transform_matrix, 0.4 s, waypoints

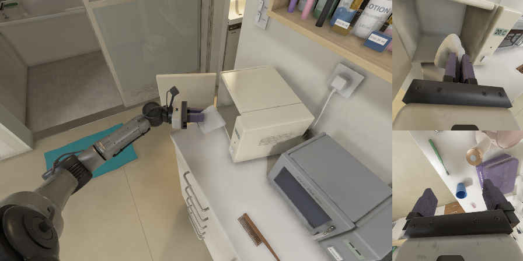R 360 -506 295, 0 0 -100, 88 -47 0, 94. L 548 416 114, 76 -65 -4, -65 -76 1, 12. Base. Head 49 52. Camera 210 57 644, 41 47 -78, 75 -66 0
right matrix: 0.470 0.883 0.005 0.360 0.883 -0.470 0.001 -0.506 0.003 0.004 -1.000 0.295; gripper: 0.094
left matrix: 0.038 -0.646 0.762 0.548 -0.022 -0.763 -0.646 0.416 0.999 0.008 -0.044 0.114; gripper: 0.012
base: 0.000 0.000 0.000
head: 0.848 0.900

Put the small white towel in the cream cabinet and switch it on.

right matrix: 0.470 0.883 0.004 0.360 0.883 -0.470 0.001 -0.506 0.003 0.003 -1.000 0.294
left matrix: 0.038 -0.646 0.762 0.548 -0.022 -0.763 -0.646 0.416 0.999 0.008 -0.043 0.113; gripper: 0.007
